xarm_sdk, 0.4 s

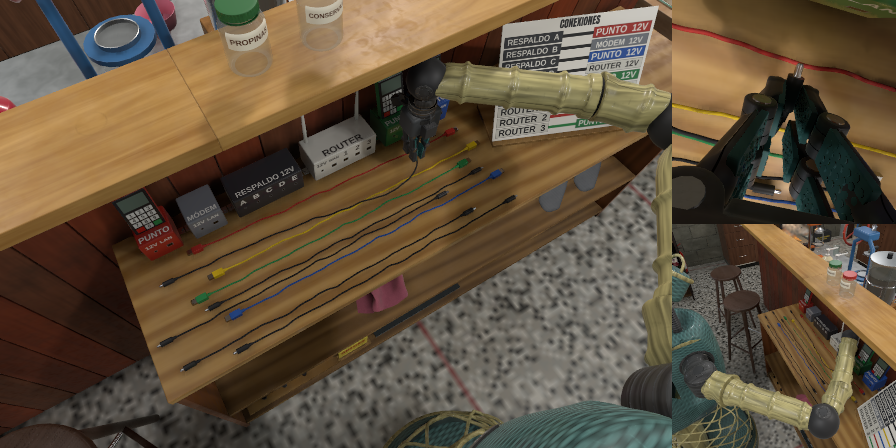R 763 -365 59, -1 0 -100, -16 -99 0, 10. Base. Camera 293 189 958, 40 -26 -88, -59 -81 -3
arm.set_servo_cartesian([762.5, -364.7, 58.5, -180.0, 0.6, -9.0])
arm.set_gripper_position(79)
base.move(0.0, 0.0, 0.0)

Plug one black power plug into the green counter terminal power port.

arm.set_servo_cartesian([784.6, -366.6, 48.7, -180.0, 0.3, -6.9])
arm.set_gripper_position(1)
base.move(0.1, 0.0, 0.0)
